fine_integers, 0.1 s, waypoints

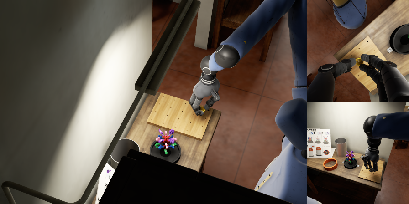R 503 -179 105, 0 0 -100, 59 81 1, 10, tips 0 -16 176, 15 17 177, -15 15 177. Camera 110 1013 1655, 30 -56 -78, -87 -49 2
50264,-17882,10455,9664,29855,66,960,0,-1620,17573,1517,1717,17747,-1517,1464,17736

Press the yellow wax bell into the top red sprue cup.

53133,-8430,16016,9894,29803,20,0,0,1007,16188,1517,-395,16831,-1517,-521,16831
